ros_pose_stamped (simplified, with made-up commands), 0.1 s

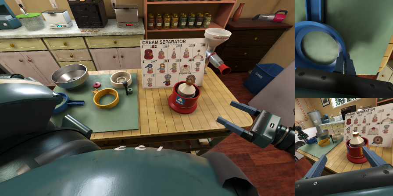R 443 -93 196, 31 93 -17, 95 -32 0, 99. L 117 668 37, 0 0 -100, -90 -44 0, 5. Base. Head 31 48. Camera 97 40 526, 58 34 -74, 51 -86 0
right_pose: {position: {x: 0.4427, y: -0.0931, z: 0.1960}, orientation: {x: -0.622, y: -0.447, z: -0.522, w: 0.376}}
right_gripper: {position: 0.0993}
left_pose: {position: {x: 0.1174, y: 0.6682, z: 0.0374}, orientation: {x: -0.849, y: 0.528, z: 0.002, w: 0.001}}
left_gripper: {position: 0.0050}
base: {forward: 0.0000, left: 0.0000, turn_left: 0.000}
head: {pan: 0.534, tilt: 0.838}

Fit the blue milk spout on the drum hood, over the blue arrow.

right_pose: {position: {x: 0.4427, y: -0.0932, z: 0.1959}, orientation: {x: -0.621, y: -0.448, z: -0.521, w: 0.376}}
left_pose: {position: {x: 0.1174, y: 0.6682, z: 0.0484}, orientation: {x: -0.849, y: 0.528, z: 0.001, w: 0.002}}
left_gripper: {position: 0.0000}
head: {pan: 0.533, tilt: 0.838}
